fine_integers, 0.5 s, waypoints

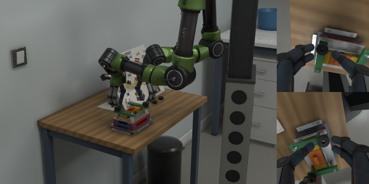R 317 -40 131, -3 2 -100, -86 51 4, 35, tips 0 -27 146, 12 25 147, -12 26 147. L 428 50 132, 0 3 -100, -22 -98 -3, 35, tips 0 27 145, 12 -26 146, -12 -26 146. Base. Camera -142 1820 848, 24 -91 -34, -97 -26 0
31717,-3998,13140,15458,-27124,-498,3503,0,-2662,14552,1152,2548,14669,-1151,2554,14669,42822,4969,13194,-30886,3418,-15,3545,0,2682,14518,1152,-2589,14635,-1151,-2556,14625,0,0,0

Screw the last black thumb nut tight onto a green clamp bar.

32098,-14863,17185,12533,-28676,-373,3553,0,-2690,14557,1151,2586,14677,-1151,2534,14662,42150,-1135,15628,-30921,3170,-12,3642,0,2783,14521,1151,-2524,14653,-1152,-2663,14622,-11,-13,4
